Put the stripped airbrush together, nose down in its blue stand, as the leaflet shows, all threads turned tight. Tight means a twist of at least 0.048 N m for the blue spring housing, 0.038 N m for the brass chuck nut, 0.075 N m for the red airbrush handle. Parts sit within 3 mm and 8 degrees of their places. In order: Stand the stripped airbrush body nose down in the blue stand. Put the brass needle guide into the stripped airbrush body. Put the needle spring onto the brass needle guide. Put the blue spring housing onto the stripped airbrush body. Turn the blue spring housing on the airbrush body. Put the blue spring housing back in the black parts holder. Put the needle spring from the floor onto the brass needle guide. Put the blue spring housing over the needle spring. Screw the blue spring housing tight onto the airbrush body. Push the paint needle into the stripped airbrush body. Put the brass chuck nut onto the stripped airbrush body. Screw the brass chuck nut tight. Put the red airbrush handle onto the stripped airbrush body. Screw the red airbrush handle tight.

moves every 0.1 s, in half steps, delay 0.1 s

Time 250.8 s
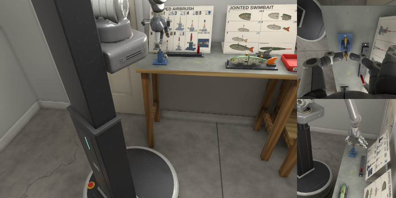C538 R506631554501600503515497599015t500480658i530622659m500518661r470622659e480477507

R498500500500398502500
R498500498500396502500
R500500498500398500500
R500500500500398500500
R498500500500398502500
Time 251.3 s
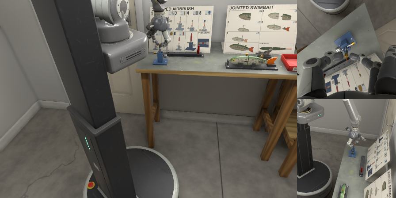C538 R506631554498600503432497573015t500480658i530622659m500518661r470622659e493478502

R500500498500398502500e538508488
R501500496500396500500
R498500498500404500500t500504500i500502498m500495499r500503498
R500500500500442500500t500505500
R502500500500482500500m500495500
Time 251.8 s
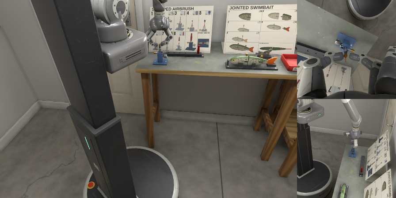C538 R505631553496600499403496478012t500481658i530622660m500516660r470623658e504480499

Rt500504500i500503497m500495500
Rt500499500m500495500
Rt500500499i500503497m500497498r500499501
Rt500503497i500499500m500495496r500494505
Rt500506497i500495504m500493495r500493506
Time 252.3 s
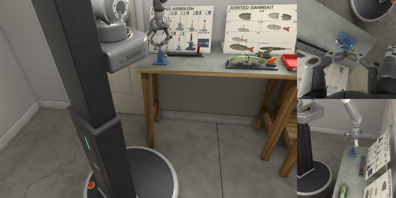C538 R505631553497600499403496475005t500483658i530621661m500512660r470624657e504480498

R500500500500506500500i500493505r500492506
R500500500500544500500t500504498i500495503m500495498r500492506
R500500502500584500500t500503499i500499500m500496499r500492506
R500500502500600500500r500492505
R500502502500602500500t500504499m500495498r500492505
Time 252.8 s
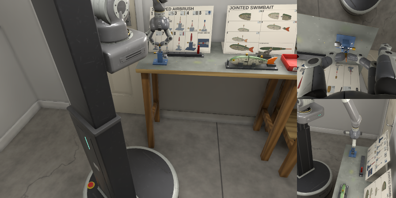C538 R505631554497600501402496518003t500484657i530606671m500511659r470612667e501479500

R500502500500602500500t500504498m500494497r500492505
R500502500500602500500t500502499i500507495m500496499r500496503
R502502500500602500500i500508494r500501500
R502502498500602500500
R502504498500602500500i500508494r500504497e446500520
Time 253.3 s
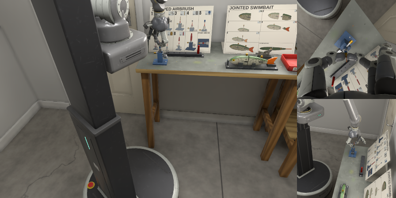C538 R506631554499600504462496592003t500485657i530608670m500511659r470606671e491477503

R500504500498602500500
R500502500498602500500
R502504498500602500500
R502504498500602500500i500506496r500502499
R500504498500602500500
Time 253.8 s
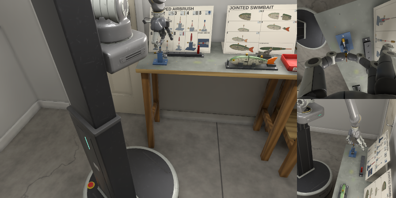C538 R506631554502600503557496582003t500484657i530611668m500511659r470609669e477478508

R500504498498602500500
R500504498498602500500
R500504498500600498500
R500504498500600498500
R499504496500602500500
